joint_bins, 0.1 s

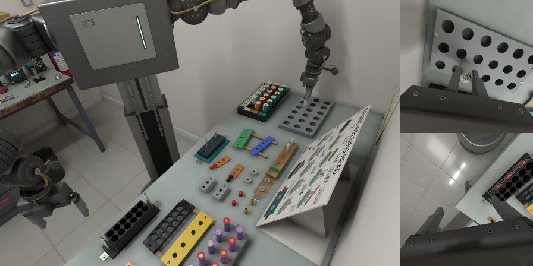R joints 82 39 -101 107 -77 -11 158, 472 -265 142, 0 0 -100, 0 100 0, 110. L joints 5 99 -84 83 -11 17 -49, 111 757 76, 0 0 -100, 68 -74 0, 25. Torso joints 852. Base. Camera 927 92 713, -76 12 -64, 25 96 -12

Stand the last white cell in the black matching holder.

128 128 128 128 128 128 128 255 128 133 128 133 128 128 128 0 128 128 128 128
